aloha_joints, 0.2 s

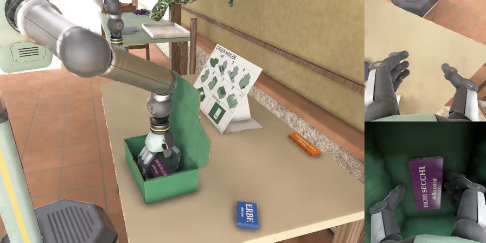R joints 42 88 -72 114 -63 -12 -58, 328 -474 19, -1 0 -100, -99 17 1, 85, tips 0 -53 145, 23 49 146, 0 49 146, -23 49 146. L joints 105 35 -117 117 -68 4 81, 450 160 137, -1 0 -100, -1 100 0, 70, tips 0 44 145, 23 -42 147, 0 -43 147, -23 -42 147. Torso joints 750. Base. Camera -57 -1202 631, 48 74 -47, 84 -54 1
[1.839, 0.604, -2.042, 2.046, -1.191, 0.063, 1.407, 0.55, 0.000, 0.044, 0.145, 0.023, -0.042, 0.147, 0.000, -0.043, 0.147, -0.023, -0.042, 0.147, 0.735, 1.542, -1.259, 1.984, -1.102, -0.216, -1.019, 0.67, 0.000, -0.053, 0.145, 0.023, 0.049, 0.146, 0.000, 0.049, 0.146, -0.023, 0.049, 0.146, 0.750, 0.000, 0.000, 0.000]

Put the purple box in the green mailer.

[1.841, 0.601, -2.041, 2.046, -1.192, 0.066, 1.408, 0.56, 0.000, 0.045, 0.145, 0.023, -0.043, 0.147, 0.000, -0.042, 0.146, -0.023, -0.043, 0.147, 0.719, 1.546, -1.275, 1.987, -1.064, -0.229, -1.027, 0.60, 0.000, -0.046, 0.145, 0.023, 0.045, 0.146, 0.000, 0.045, 0.146, -0.023, 0.045, 0.146, 0.749, 0.000, 0.000, 0.000]
